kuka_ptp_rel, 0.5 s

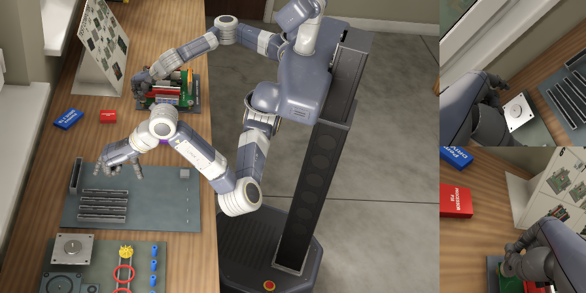R joints 12 83 -91 78 47 -78 79, 593 -10 41, 1 0 -100, 99 -15 1, 0, tips 28 62 112, 18 53 123, 7 46 61, -10 43 55, -22 43 50. L joints 93 84 -45 85 74 -96 3, 381 574 251, 0 1 -100, -94 -34 -1, 72, tips 15 13 123, 15 -106 123, 6 -43 74, -10 -40 66, -21 -39 59. Torso joints 455. Base. Camera -116 1498 1293, 18 -73 -66, -94 -33 11

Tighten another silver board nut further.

R: PTP_REL {A1 -0.05, A2 -0.24, A3 -0.06, A4 -0.35, A5 -0.23, A6 0.40, A7 0.00}
R: SET_thumb({thumb_x -0.5, thumb_y -5.0, thumb_z 1.3})
R: SET_index({index_x -2.2, index_y 7.3, index_z 2.8})
R: SET_middle({middle_x 0.0, middle_y -1.5, middle_z 5.9})
R: SET_ring({ring_x 0.5, ring_y -2.2, ring_z 5.0})
R: SET_little({little_x 0.3, little_y -2.7, little_z 4.9})
L: PTP_REL {A1 -0.21, A2 0.04, A3 -0.14, A4 -0.18, A5 -0.12, A6 0.08, A7 0.03}
L: GRIP(72.2)
SET_base({forward -0.4, left -0.1, turn_left -0.02})
